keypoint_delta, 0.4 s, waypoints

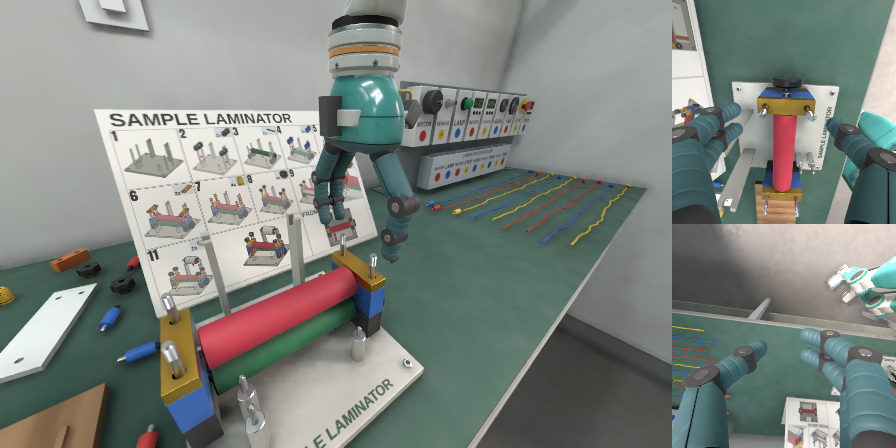R 382 -9 188, 0 100 0, -70 0 -71, 34, tips 0 -26 145, 12 25 147, -12 25 147. L 25 118 238, 1 100 3, 56 2 -83, 87, tips 0 53 145, 12 -51 147, -12 -52 146. Base. Head 0 26. Camera 267, 0 44 90, 100 0 0

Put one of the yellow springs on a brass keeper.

R500500500t500500500i500500500m500500500 L456454495496499515504501482t500490500i500510500m500510500 E500500
